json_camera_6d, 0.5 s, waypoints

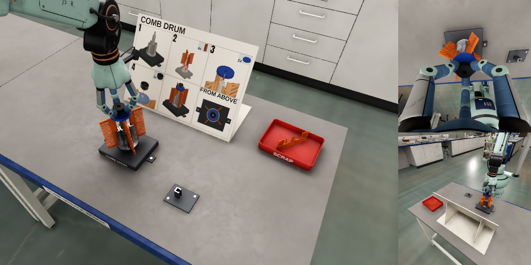R -213 -68 780, -1 68 73, 43 66 -61, 25, tips 0 -20 146, 18 10 146, -16 12 146. Base. Camera 704, 1 -68 -73
{"arm": {"position": [-0.213, -0.068, 0.780], "rotation": [0.902, -0.308, 0.304, 0.432, 0.664, -0.610], "gripper": 0.025, "thumb": [0.000, -0.020, 0.146], "index": [0.018, 0.010, 0.146], "middle": [-0.016, 0.012, 0.146]}, "base": [0.000, 0.000, 0.000]}

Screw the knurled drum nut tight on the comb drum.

{"arm": {"position": [-0.214, -0.068, 0.779], "rotation": [0.997, 0.069, -0.046, -0.081, 0.728, -0.680], "gripper": 0.010, "thumb": [0.000, -0.007, 0.141], "index": [0.006, 0.004, 0.141], "middle": [-0.006, 0.001, 0.140]}, "base": [0.000, 0.000, 0.000]}
